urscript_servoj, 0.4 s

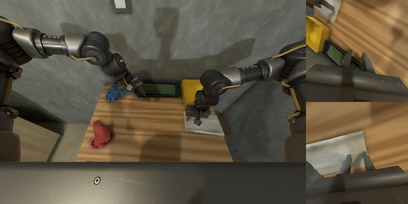R joints 94 33 -116 128 -68 -12 8, 391 -228 38, -1 0 -100, 12 99 0, 34. L joints 102 28 -106 114 -51 8 12, 477 68 161, -1 -43 -90, -24 88 -41, 30. Torso joints 718. Base. Head 0 55. Camera 123 1 603, 57 0 -82, 0 -100 0
servoj([1.6345, 0.5818, -2.0280, 2.2329, -1.1951, -0.2030, 0.1459]) # right
rq_move(177) # right
servoj([1.7833, 0.4862, -1.8442, 1.9845, -0.8938, 0.1391, 0.2126]) # left
rq_move(186) # left
set_torso([0.718])
set_base([0.000, 0.000, 0.0000])
set_head([0.0007, 0.9609])

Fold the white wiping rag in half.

servoj([1.5955, 0.5526, -2.0558, 2.1941, -1.1595, -0.2445, 0.1324]) # right
servoj([1.7837, 0.4873, -1.8439, 1.9859, -0.8939, 0.1392, 0.2128]) # left
set_base([0.000, 0.000, -0.0001])
